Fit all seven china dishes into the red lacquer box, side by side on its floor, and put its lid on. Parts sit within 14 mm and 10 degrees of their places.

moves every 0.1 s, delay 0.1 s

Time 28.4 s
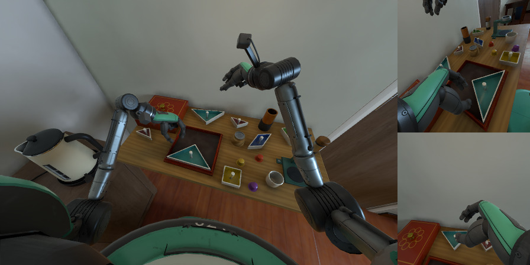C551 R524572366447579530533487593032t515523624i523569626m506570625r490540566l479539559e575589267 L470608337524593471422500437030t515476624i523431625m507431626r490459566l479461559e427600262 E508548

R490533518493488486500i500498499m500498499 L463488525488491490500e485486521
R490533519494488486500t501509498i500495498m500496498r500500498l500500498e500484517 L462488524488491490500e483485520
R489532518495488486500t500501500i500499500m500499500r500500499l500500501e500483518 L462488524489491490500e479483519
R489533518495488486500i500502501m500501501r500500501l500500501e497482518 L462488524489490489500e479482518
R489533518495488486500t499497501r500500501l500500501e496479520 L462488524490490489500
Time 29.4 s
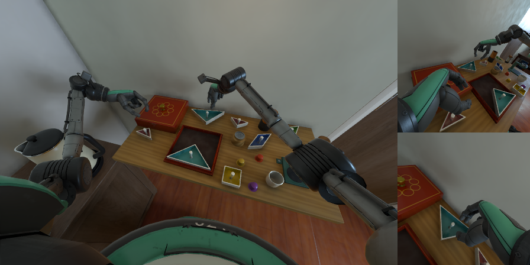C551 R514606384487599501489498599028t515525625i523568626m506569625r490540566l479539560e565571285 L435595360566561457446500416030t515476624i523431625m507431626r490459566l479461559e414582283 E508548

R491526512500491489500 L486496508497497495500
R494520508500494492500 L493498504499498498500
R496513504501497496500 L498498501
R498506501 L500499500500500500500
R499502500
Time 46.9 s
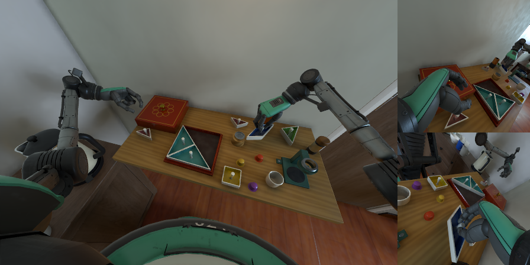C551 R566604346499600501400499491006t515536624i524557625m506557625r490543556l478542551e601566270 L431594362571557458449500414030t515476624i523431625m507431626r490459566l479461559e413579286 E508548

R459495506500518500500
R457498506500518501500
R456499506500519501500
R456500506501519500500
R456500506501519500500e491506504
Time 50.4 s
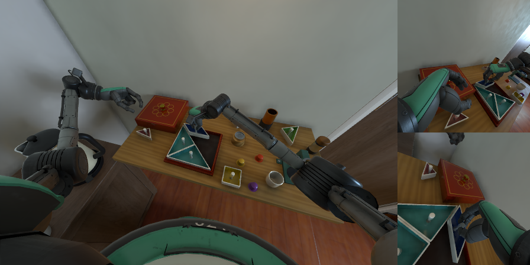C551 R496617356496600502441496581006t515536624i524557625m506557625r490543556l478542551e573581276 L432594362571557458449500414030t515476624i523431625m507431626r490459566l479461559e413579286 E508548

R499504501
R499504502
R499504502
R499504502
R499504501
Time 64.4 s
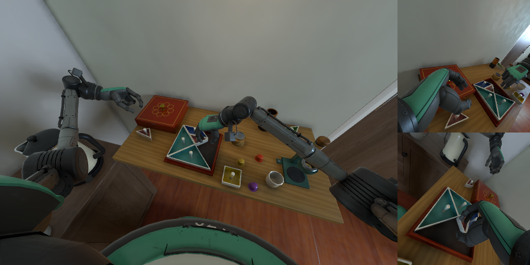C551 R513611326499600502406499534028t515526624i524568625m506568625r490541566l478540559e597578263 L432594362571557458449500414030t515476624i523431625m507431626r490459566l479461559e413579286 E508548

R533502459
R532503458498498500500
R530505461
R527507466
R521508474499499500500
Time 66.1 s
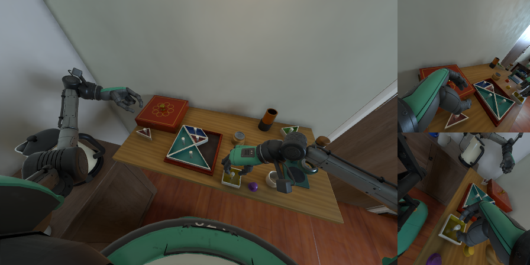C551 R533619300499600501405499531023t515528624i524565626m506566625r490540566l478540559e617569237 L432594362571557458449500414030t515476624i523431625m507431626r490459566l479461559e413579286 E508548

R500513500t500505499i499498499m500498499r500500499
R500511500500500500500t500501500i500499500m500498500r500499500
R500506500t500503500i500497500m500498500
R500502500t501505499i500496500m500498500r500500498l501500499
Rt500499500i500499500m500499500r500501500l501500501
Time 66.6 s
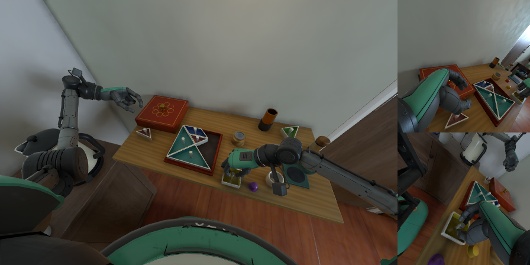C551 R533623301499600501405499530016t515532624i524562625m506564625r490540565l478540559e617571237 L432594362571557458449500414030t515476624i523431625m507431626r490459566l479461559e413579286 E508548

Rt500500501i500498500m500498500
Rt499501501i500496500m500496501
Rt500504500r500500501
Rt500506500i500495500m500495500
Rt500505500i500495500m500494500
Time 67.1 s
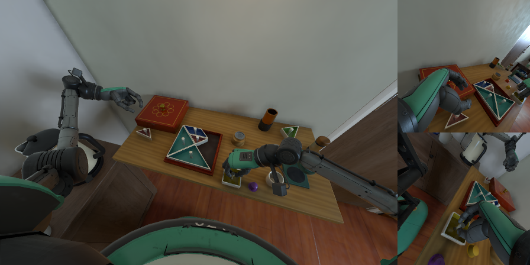C551 R533623301499600501405499530009t515534625i524558625m506559626r490540566l479540560e617571237 L432594362571557458449500414030t515476624i523431625m507431626r490459566l479461559e413579286 E508548

Rt500499500i500499500m500494500
Rt500504498i499498499m500498499r500500499l500500499
Rt501510496i499497498m500498497r500500497l500500498
Rl500500497
Rm500496498r500500497
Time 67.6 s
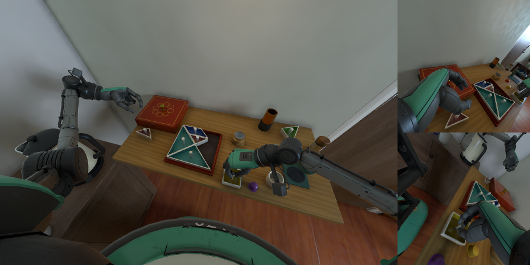C551 R533623301499600501405499530007t515536624i524556625m507558625r490540564l479540558e617571237 L432594362571557458449500414030t515476624i523431625m507431626r490459566l479461559e413579286 E508548

Ri499496499r500500497l501500498
Rr500500497l501501498
Rm499495498r500500497l501501498
Rt501509498r500500497l500500498
Rl500500498
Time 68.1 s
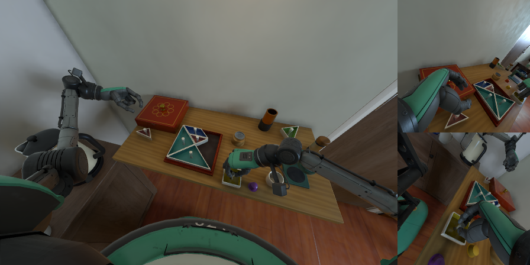C551 R533623301499600501405499530006t515536624i524556625m506557625r490540559l479540554e617571237 L432594362571557458449500414030t515476624i523431625m507431626r490459566l479461559e413579286 E508548

R499497500t501510497r500501497l500500498
R499491501500499500500i499495498l500501498
R497485503500498500500l500501498
R494480508500495500500r500501499
R490477513500491500500t501511497m500495498l500501499
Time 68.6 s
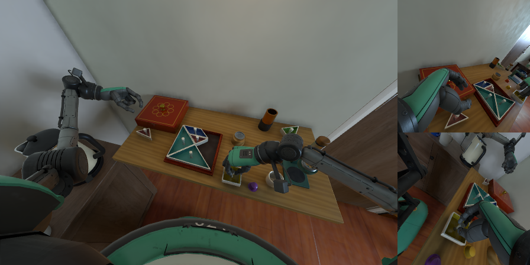C551 R531617303499600501403499525006t515536624i524556625m506557625r490542557l478541552e616571240 L432594362571557458449500414030t515476624i523431625m507431626r490459566l479461559e413579286 E508548

R486479520500487500500m500494497r500501499
R482484525500484500500i499494498r499501499
R480490528500482501500
R479493529500481501500
R479494529500481500500
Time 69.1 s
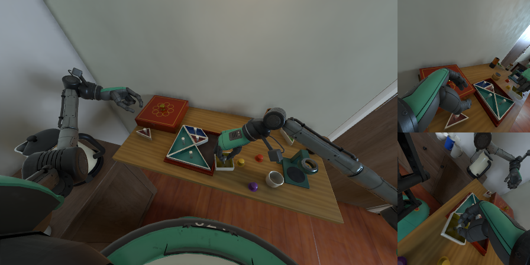C551 R522611315498600501400498498006t515536624i524556625m506557625r490542556l478542551e604575258 L432594362571557458449500414030t515476624i523431625m507431626r490459566l479461559e413579286 E508548

R479494528500481500500
R479495528500481501500
R480496527500482501500
R482498525501484500500
R485501521501487500500
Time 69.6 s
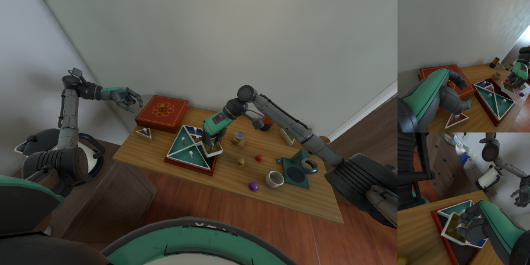C551 R512609329498600500406498465006t515536624i524556625m506557625r489542556l478542551e585573277 L432594362571557458449500414030t515476624i523431625m507431626r490459566l479461559e413579286 E508548

R490504514500491500500
R494506507500494500500
R498505503
R499502501
hold
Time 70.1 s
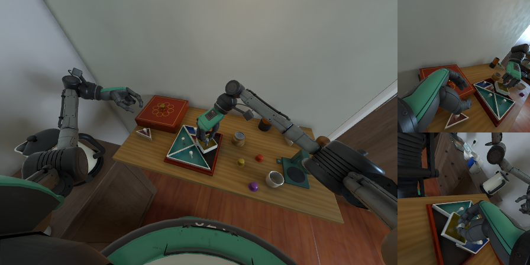C551 R509612334498600499410498456006t515536624i524556625m506557625r489542556l478542551e578571281 L432594362571557458449500414030t515476624i523431625m507431626r490459566l479461559e413579286 E508548

hold
hold
hold
R501500500500501499500
R501502500500501498500
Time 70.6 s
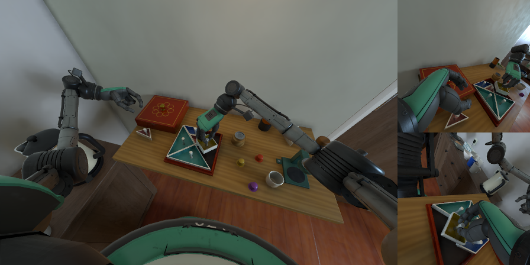C551 R509612334498600500410498456006t515536624i524556625m506557625r489542556l478542551e579572281 L432594362571557458449500414030t515476624i523431625m507431626r490459566l479461559e413579286 E508548

R500503500500501498500
R499504500
R500504499
R500505499
R500504500
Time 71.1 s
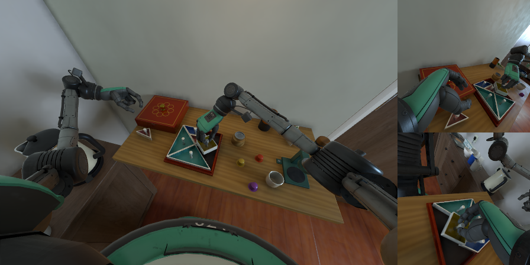C551 R509615334500600500410500457006t515536624i524556625m506557625r489542556l478542551e578572281 L432594362571557458449500414030t515476624i523431625m507431626r490459566l479461559e413579286 E508548

R499504500
R499504500
R499504500
R499504500
R499504499t500512496i499495498m499495498r500501500
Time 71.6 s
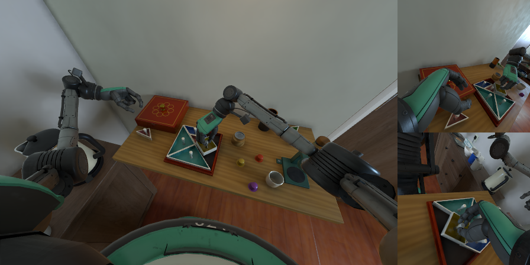C551 R508617334500600499410500457006t515536624i524556625m506557625r489543556l478542551e577573281 L432594362571557458449500414030t515476624i523431625m507431626r490459566l479461559e413579286 E508548

R499505499
R499504500
R499504500
R500504500
R500504500
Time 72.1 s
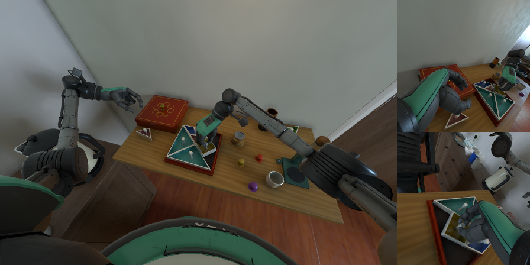C551 R508620334500600499410500457005t514536624i524556625m506558626r490543556l478542551e576574281 L432594362571557458449500414030t515476624i523431625m507431626r490459566l479461559e413579286 E508548

R500504500
R500504500
R500503500
hold
hold
Rt501506499i499498500m500497499
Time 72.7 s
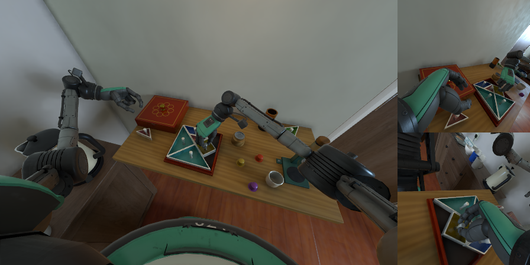C551 R508622334500600500410500457008t515535625i524557626m506558626r490543556l478542551e576574281 L432594362571557458449500414030t515476624i523431625m507431626r490459566l479461559e413579286 E508548

Rt501500500i500500501m500499500
Rt500499500i500501500m500501500
Rt500499500i500502500m500502500
Rt500498499i500502499m500503499
Rt500497500i500503500m500503500
Rt500492500i500509500m500508500r500498503l501498502
Rt500492500i500509500m500508500r500499503l500499503
Ri500507500r500498507l501498505
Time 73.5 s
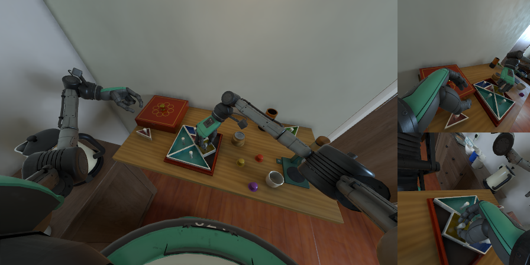C551 R508622334500600499410500457023t514528624i524565625m506566625r490542558l478541553e576574281 L432594362571557458449500414030t515476624i523431625m507431626r490459566l479461559e413579286 E508548

R500498500m501502500l500499504
R500494500r500500504
R501489500r500500502l500500502
R505483501500502499500r500500502
R511479502500504499500l501500502
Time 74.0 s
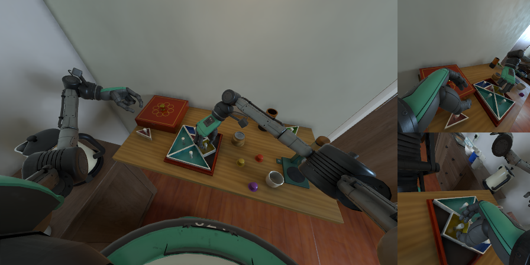C551 R509618334500600499409500458028t514525624i524568625m507568625r490541564l478540558e577573281 L432594362571557458449500414030t515476624i523431625m507431626r490459566l479461559e413579286 E508548

R521479504500507500500e520492497
R533482507500511501500r500499501
R543486509500515501500l500499501
R549491510500517500500
R551493511500517500500
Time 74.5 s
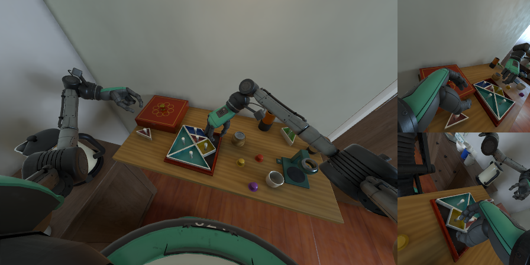C551 R527609338500600500402500479028t514525624i524568625m507568625r490540566l478539560e591570276 L432594362571557458449500414030t515476624i523431625m507431626r490459566l479461559e413579286 E508548

R551493511500517500500
R552493511500518500500
R552494511500518500500
R552494511500518500500
R552494511500518499500e520489485
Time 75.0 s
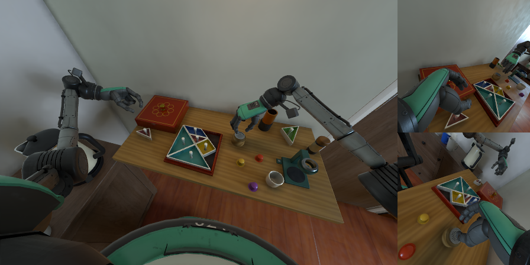C551 R551606343499600500400499508028t514525624i524568625m507568625r490540566l478539560e604568266 L432594362571557458449500414030t515476624i523431625m507431626r490459566l479461559e413579286 E508548

R553493511500518499500
R553492511501518500500
R552494510500517500500
R552494511500517500500
R551495511500518499500
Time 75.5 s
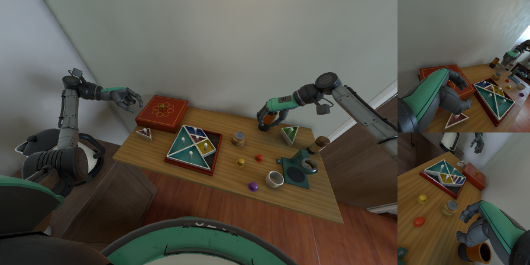C551 R579603349499600500408499539028t514525624i524568625m507568625r490540566l478539560e611563260 L432594362571557458449500414030t515476624i523431625m507431626r490459566l479461559e413579286 E508548

R551499511500518499500
R548506510501517499500
R546514510501515500500
R541522508500514500500
R535526507500512499500
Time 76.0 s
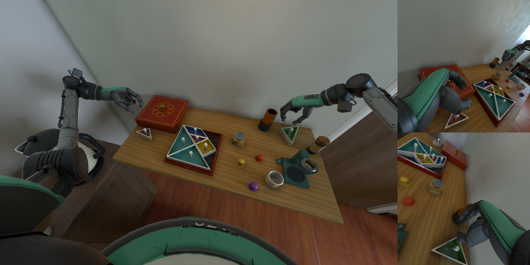C551 R605606355499600501424499565028t514525624i524568625m507568625r490540566l478539560e612562259 L432594362571557458449500414030t515476624i523431625m507431626r490459566l479461559e413579286 E508548

R525525505501509499500
R515520503501505499500
R508514501500503499500
R503507501
hold
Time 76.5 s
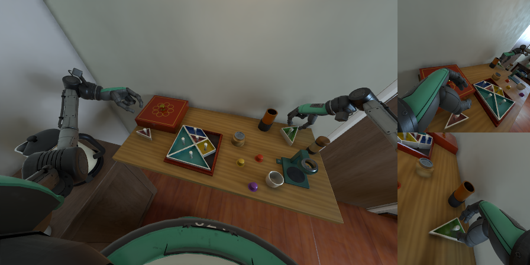C551 R615617357500600501433499574028t514525624i524568625m507568625r490540566l478539560e610563261 L432594362571557458449500414030t515476624i523431625m507431626r490459566l479461559e413579286 E508548

R500500500
hold
hold
R500500500
R500504500t501504500i500496500m500495500
R499508500
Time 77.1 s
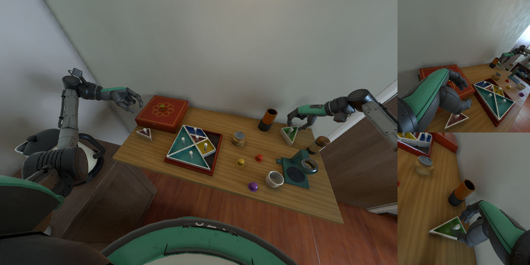C551 R615617357500600501433499574026t515526624i524567625m507567625r490540566l478539560e610564261 L432594362571557458449500414030t515476624i523431625m507431626r490459566l479461559e413579286 E508548

R499511500t501502500i500499500m500499500
R500512500501500501500t500504499i500498499m500498499r500500499l501500499
R500510500t500501500i500499500m500499500r500501500l501500500
R500506500t500501500
R500502500t500504499i499498500m500498499r500501499l500501499
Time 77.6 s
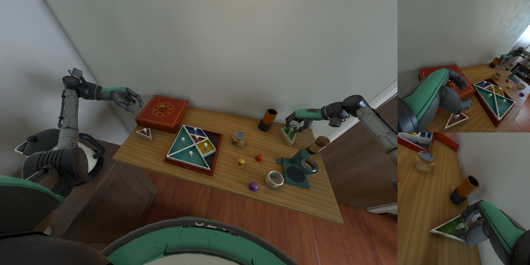C551 R615623357499600502433498574019t515530624i524564625m507563625r490540566l479539560e608565262 L432594362571557458449500414030t515476624i523431625m507431626r490459566l479461559e413579286 E508548

Rt500500501i500499500m499500500r500499500l500501500
Rt500501500i500499500m500499500r500499500
Rt500499501r500500501l500500501
Rt500504500i500496500m500496500
Rm500496500
Rt500505500i500496500m500496500
Rt500504500i500496500m500496500
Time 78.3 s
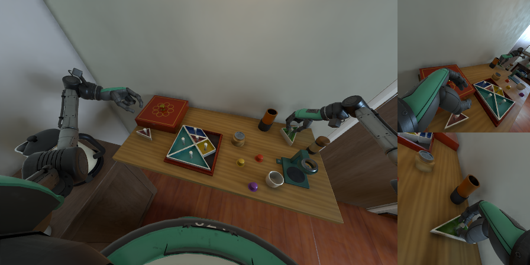C551 R615623357499600502433498574010t515534624i524559625m506559625r490540566l479539560e608565262 L432594362571557458449500414030t515476624i523431625m507431626r490459566l479461559e413579286 E508548

Rt500499500i500496500m500501500
Rt500501500i500499500m500499500
Rt500506498i499499499m500498499r500500499l500500499
Rt501511497i499498499m500495498r500500497l500500497
Rt501508498m500497499l501500497
Rt501508498i499496499m500496499r500500497
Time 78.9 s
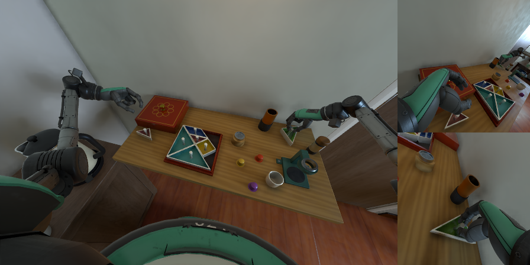C551 R615623357499600502433498574007t515536624i524558625m507558625r490540564l479540557e608565262 L432594362571557458449500414030t515476624i523431625m507431626r490459566l479461559e413579286 E508548

Rr500500497l501501498
Rm499496498l500500498
Rr500500497l500500498
Rr500500497l500500498
R500499500
R500497500r500501498l500501498
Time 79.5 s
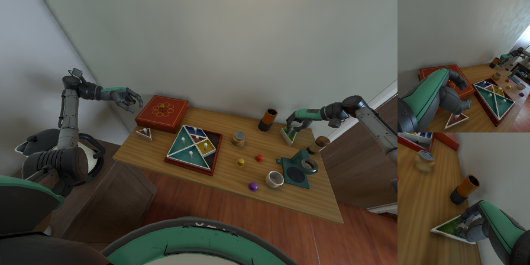C551 R615623357499600502433498574007t515536624i523557625m506558625r490540559l479540554e608565262 L432594362571557458449500414030t515476624i523431625m507431626r490459566l479461559e413579286 E508548

R499491500e505495497
R498484500500501500500t500508497r500501498l500501498
R495475500500503500500t500509497m500496498r500501498
R492468499500505500500t500510496i499495498m500495498l500501499
R488464499500507500500t500511496r499501499
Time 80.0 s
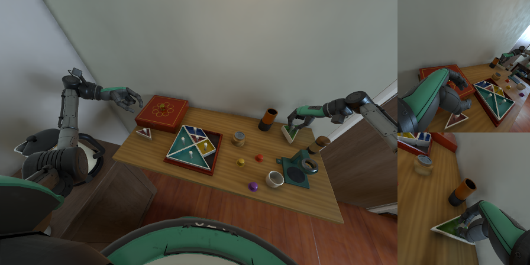C551 R613615357499600501435498576006t515536624i523557625m506558625r490541557l478541551e612562258 L432594362571557458449500414030t515476624i523431625m507431626r490459566l479461559e413579286 E508548

R486462499500508500500i499494498r499502499
R484462499500509500500
R483463499500510500500
R482466499500511500500
R480470499500513500500
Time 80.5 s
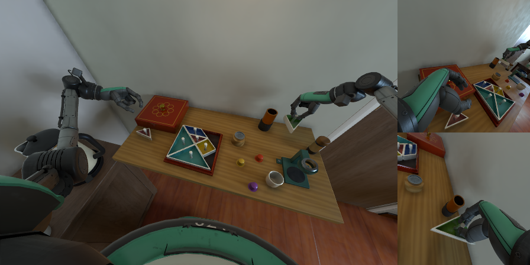C551 R605597356500600501448499585006t515537624i523557625m506558625r490543556l478542551e617558253 L432594362571557458449500414030t515476624i523431625m507431626r490459566l479461559e413579286 E508548

R475478498500515500500
R472485497499517500500
R469492497499518500500e502497498
R468496498500519500500e500499501
R468500498500519500500
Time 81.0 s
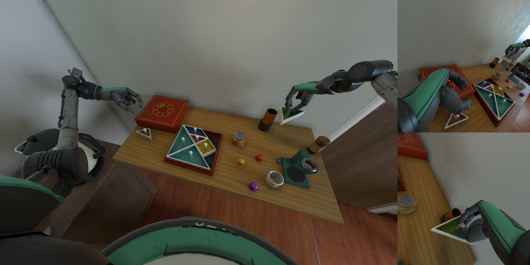C551 R591588355500600501475499597006t515537624i523557625m506558625r490543556l478542551e619556252 L432594362571557458449500414030t515476624i523431625m507431626r490459566l479461559e413579286 E508548

R468502497499519501500
R467505497499519501500
R467507497500520500500
R467508498500520500500
R467508498500520500500
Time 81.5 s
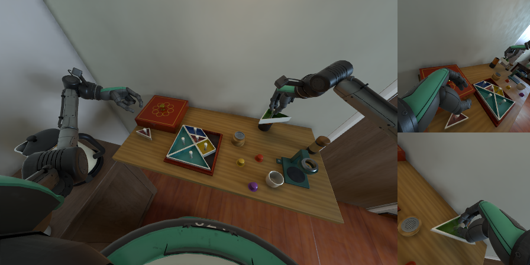C551 R575591354500600500510500600006t515537624i523557625m506558625r490543556l478542551e613561258 L432593362571557458449500414030t515476624i523431625m507431626r490459566l479461559e413579286 E508548

R467508497499519500500
R467509497499519500500
R467509497500519500500
R467509497500519499500
R468509497499519499500e470509523
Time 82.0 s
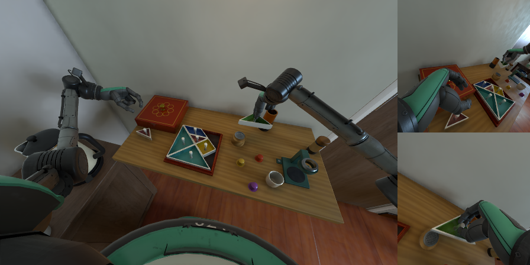C551 R557596352499600500544501590006t515537624i523557625m506558625r490543556l478542551e601568269 L432594362571557458449500414030t515476624i523431625m507431626r490459566l479461559e413579286 E508548

R468509498499520500500e468507522
R468509498500520500500
R467508497500519500500
R467509496499519500500
R467509497500519500500
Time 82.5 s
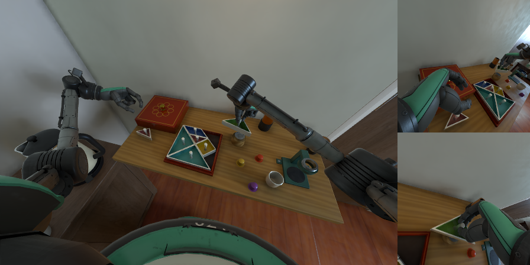C551 R540602351499600499573502569006t515537624i523557625m506558625r490543556l478542551e582573279 L432594362571557458449500414030t515476624i523431625m507431626r490459566l479461559e413579286 E508548

R467511497500519500500e466496517
R468512497500519500500e475478522
R471512498500518500500e477472523
R475511498500517500500e475477517
R480510498500513501500e477487511
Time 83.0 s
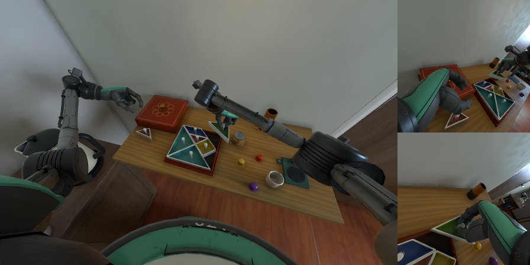C551 R524609350498600499591502541006t515537624i523557625m506558625r490543556l478542551e567565289 L432594362571557458449500414030t515476624i523431625m507431626r490459566l479461559e413579286 E508548

R485506498500509501500e482493506
R492504499500505501500e490496503
R497501499e496496503
hold
R500499500500500500500
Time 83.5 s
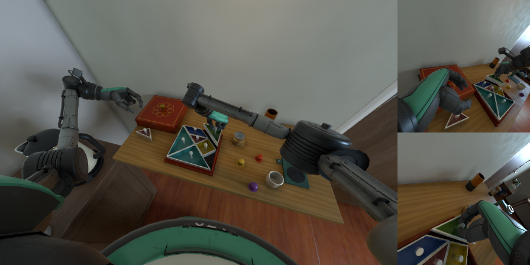C551 R518612349498600499596503529006t515537624i523557625m506558625r490543556l478542551e562562290 L432594362571557458449500414030t515476624i523431625m507431626r490459566l479461559e413579286 E508548

hold
hold
hold
R500499499500499499500
R500501500500498498500e500495502
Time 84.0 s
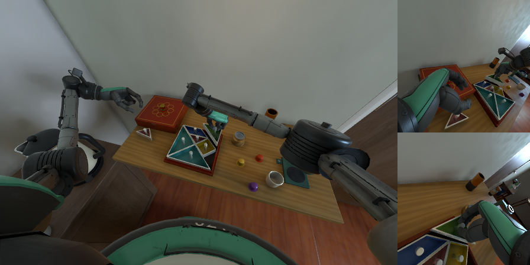C551 R518612350498600499596502529006t515537624i523557625m506558625r490543556l478542551e562562290 L432594362571557458449500414030t515476624i523431625m507431626r490459566l479461559e413579286 E508548

R500502500500498498500e500493503
R501503500500498498500t500510497m500494497e501495502
R500504500501499499500e500498501
R500504500
R499504499
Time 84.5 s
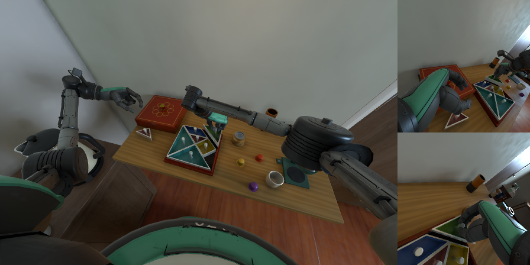C551 R518614350501600500595499532006t515536624i523557625m506557625r490543556l478542551e562560291 L432594362571557458449500414030t515476624i523431625m507431626r490459566l479461559e413579286 E508548

R498503498
R496502497
R496502498
R498503499
R500504499
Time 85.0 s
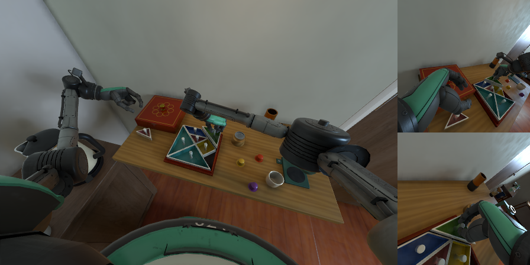C551 R517616349501600500595499532006t515536624i523557625m506557625r490543556l478542551e561561291 L432594362571557458449500414030t515476624i523431625m507431626r490459566l479461559e413579286 E508548

R500504499
R500504500
R500504500
R501505499
R500504499
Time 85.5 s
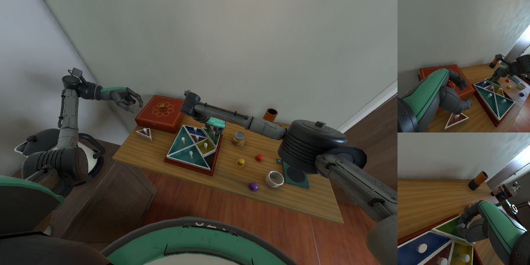C551 R517619349501600500595499532006t515536624i523557625m506557625r490543556l478542551e560563290 L431594362571557458449500414030t515476624i523431625m507431626r490459566l479461559e413579286 E508548

R500504500
R500504500
R500504500
hold
R500500499
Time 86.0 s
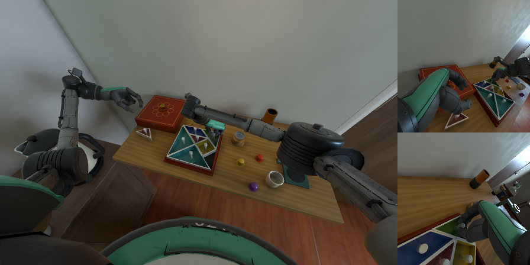C551 R517622349501600500595499532006t515536624i523557625m506557625r490543556l478542551e560564290 L432594362571557458449500414030t515476624i523431625m507431626r490459566l479461559e413579286 E508548

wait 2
Rt500508498i500496499m500496499
Rt500503499i500499499m500499499
Rt500499500i500501500m500501500
Rt500499500i499501500m500501500
Rt500498500i499502500m500502500
Rt500498500i500503500m500502500
Rt500494500i500507500m500506500r500499501l500499501
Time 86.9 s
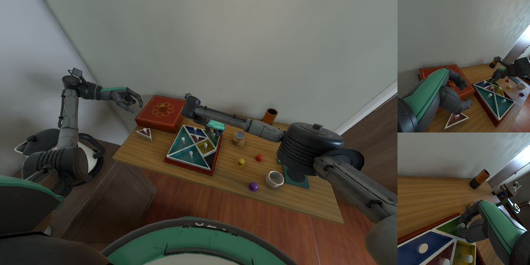C551 R517622349501600500595499532011t515534624i523559625m506560625r490543556l478542551e560564290 L432594362571557458449500414030t515476624i523431625m507431626r490459566l479461559e413579286 E508548

Rm500506500r500499502l500500503 Li500501500m500501500
Rt500495500i500505500m500505500r500498506l500499504 Lt500499500
R500499500t500494500i500505500m500505500r500499504l501498506 L500500500500501500500
R501495500r501497504 L500501500501503501500
R501490500r500498504l501500502 L501502500502505503500
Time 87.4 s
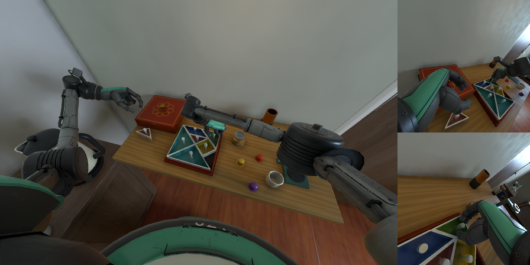C551 R517621349501600500595499532028t514525624i523568625m506568625r490541561l478540557e560563290 L431594362570557457447500415028t515475624i523432625m507432626r490459566l479461559e413578287 E508548

R505485499502499501500r500499503l500500502 L502503500503509505500
R509480498505498502500t501500500l500500501e522490502 L502505500504512506500
R517479498509497503500r500501501e534485501 L502505499505515506500
R523482496511496504500r500501501l501499501e543487495 L502506499506516507500
R528485495513495506500r500501501e548493488 L502506499507517507500
